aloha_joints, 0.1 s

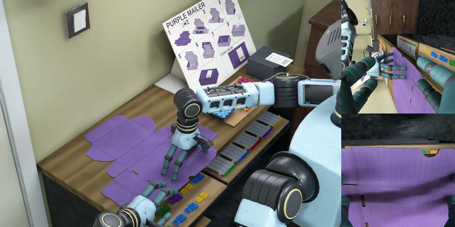R joints 66 6 -74 74 63 -95 -32, 488 23 808, 1 0 -100, -9 100 0, 112, tips 18 -79 124, 19 79 123, -19 79 123, -19 -79 123. L joints -18 47 18 111 118 -85 -78, 366 241 892, 9 -93 -35, -3 35 -94, 56, tips 19 33 131, 19 -39 131, -19 -39 131, -19 37 131. Torso joints 631. Base. Camera -275 907 1879, 54 -58 -61, -73 -69 1
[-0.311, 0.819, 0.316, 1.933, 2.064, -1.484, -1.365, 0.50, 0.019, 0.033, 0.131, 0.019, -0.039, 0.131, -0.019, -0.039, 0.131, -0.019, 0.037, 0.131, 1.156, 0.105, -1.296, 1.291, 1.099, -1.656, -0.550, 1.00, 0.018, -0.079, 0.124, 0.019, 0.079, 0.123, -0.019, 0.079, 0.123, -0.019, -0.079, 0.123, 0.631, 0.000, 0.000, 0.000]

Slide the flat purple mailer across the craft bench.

[-0.424, 0.725, 0.358, 1.943, 2.092, -1.507, -1.459, 0.31, 0.019, 0.021, 0.131, 0.019, -0.027, 0.131, -0.019, -0.027, 0.131, -0.019, 0.025, 0.131, 1.118, 0.162, -1.298, 1.443, 1.102, -1.689, -0.475, 1.00, 0.019, -0.078, 0.124, 0.019, 0.078, 0.123, -0.019, 0.078, 0.124, -0.019, -0.078, 0.124, 0.631, 0.000, 0.000, 0.000]
